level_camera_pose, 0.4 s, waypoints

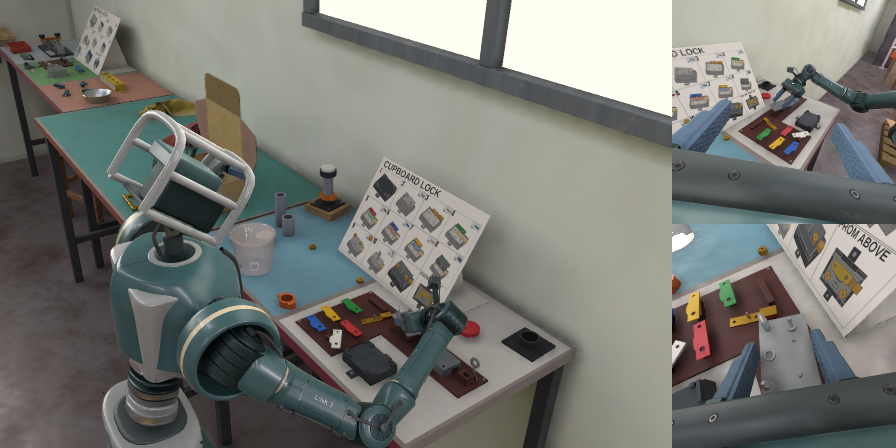R 205 962 1290, -28 58 77, 94 0 35, 57. L -231 700 1466, 91 16 -37, -39 12 -91, 110. Base. Camera 1024, 1 48 88, 100 -2 0
R551741573472558577594500535057 L442675616591516463461512409110 B500500500

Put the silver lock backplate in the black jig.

R533736553457557570585500552053
